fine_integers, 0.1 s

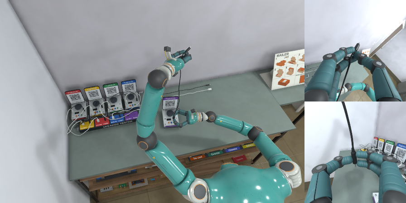R 511 228 266, 12 99 1, 99 -12 3, 6, tips 0 -14 129, 12 9 131, -12 10 130. L 535 198 750, 72 -66 -21, -53 -72 46, 0, tips 0 4 144, 12 -9 147, -12 -1 145. Base. Camera -161 454 1388, 59 -9 -80, -16 -99 -1
51087,22782,26608,-12774,-11638,-13195,611,0,-1366,12916,1152,885,13057,-1151,1024,13027,53534,19812,75005,19878,-2623,13173,0,0,354,14445,1152,-931,14670,-1151,-65,14535,0,0,0

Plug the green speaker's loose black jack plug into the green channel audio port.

51064,22891,26601,-12779,-11647,-13192,0,0,-966,12657,1151,547,12882,-1152,624,12827,53507,19971,74995,19863,-2618,13174,14,0,-1476,13383,1152,756,13898,-1152,1219,13847,288,2713,-237
